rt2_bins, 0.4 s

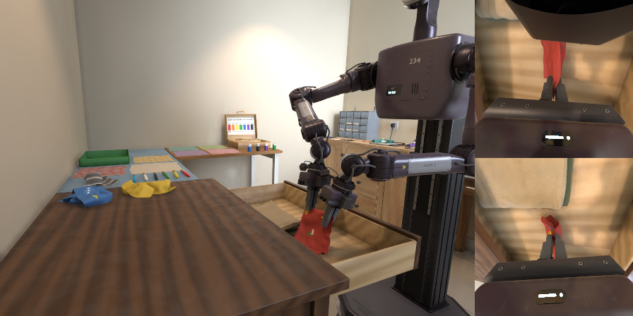R 485 -53 115, 26 14 -96, -96 0 -26, 5. L 490 39 93, 26 -17 -95, -97 0 -26, 5. Base. Camera 1076 676 451, -38 -91 -17, -92 39 0

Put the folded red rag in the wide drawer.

0 108 128 115 128 138 128 240 107 128 115 128 137 127 240 128 128 128
